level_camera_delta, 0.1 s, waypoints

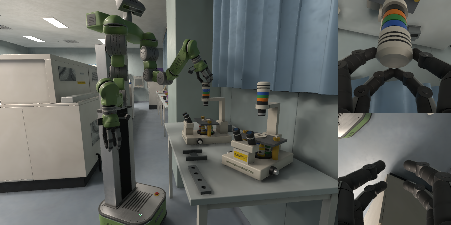R -258 278 753, 0 100 1, 55 0 -83, 26, tips 19 -21 147, 18 21 147, -18 21 147, -18 -21 146. L 253 6 1166, 50 84 20, -36 -1 93, 45, tips 19 30 146, 18 -31 146, -18 -6 146, -18 4 146. Base. Camera 1195, 0 17 99, 100 2 0

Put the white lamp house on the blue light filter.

R500499501500500500499t500500500i500500500m500500500r500500500 L499505500500500499485t500479493i500529490m500530482r500471481 B500501500
